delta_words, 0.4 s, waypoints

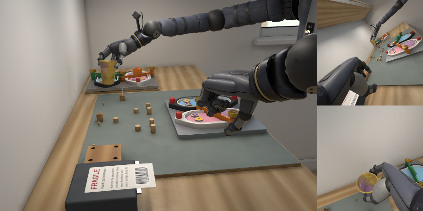R -193 221 1109, -35 64 -69, -90 -1 45, 53, tips 15 12 124, 24 80 125, 6 79 125, -10 43 56, -22 42 51. L 108 213 515, -23 91 34, 49 41 -77, 22, tips 15 -21 124, 15 -72 125, 6 -43 74, -10 -40 66, -22 -39 59. Base. Camera 360, -1 33 94, 100 3 0

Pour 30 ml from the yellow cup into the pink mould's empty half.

R left 10 down 39 away 7 cw 3 close 15t501510499i499495500m500496500r500499500l500500500 L right 0 close 1t500501500i501500500m500500500r500500500l500500500 B500500500
